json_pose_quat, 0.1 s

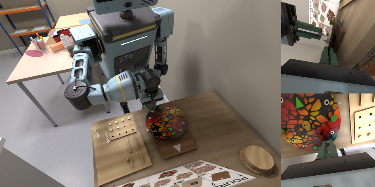R 444 -88 78, 0 0 -100, -24 -97 0, 12. L 413 -47 34, 100 -8 0, 0 -1 -100, 6. Base. Camera 873 -361 685, -65 33 -69, 51 85 -8
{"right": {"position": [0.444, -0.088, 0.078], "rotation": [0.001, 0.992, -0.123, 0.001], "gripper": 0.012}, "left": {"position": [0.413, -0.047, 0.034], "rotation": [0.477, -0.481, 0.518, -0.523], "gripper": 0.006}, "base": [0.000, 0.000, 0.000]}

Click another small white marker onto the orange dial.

{"right": {"position": [0.455, -0.025, 0.078], "rotation": [0.001, 0.992, -0.126, 0.001], "gripper": 0.000}, "left": {"position": [0.413, -0.047, 0.033], "rotation": [0.474, -0.484, 0.518, -0.523], "gripper": 0.000}}
